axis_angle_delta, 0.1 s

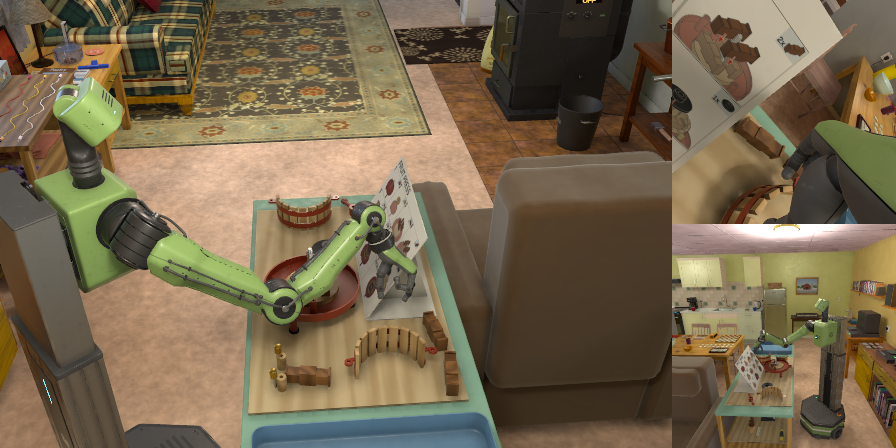R 560 -444 169, -34 -10 -93, 77 -59 -22, 29, tips 15 16 124, 15 77 125, 7 44 74, -10 40 66. Base. Camera -410 -1348 1292, 54 62 -57, 75 -66 -1

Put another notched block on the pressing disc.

position: 0.0 0.0 -2.1; rotation: 0.75 -0.56 0.36 0.1; gripper: 3.0; thumb: 0.0 0.0 0.0; index: -0.1 0.0 0.0; middle: 0.0 0.0 0.0; ring: 0.0 0.1 -0.1
base: 0.0 0.0 0.0
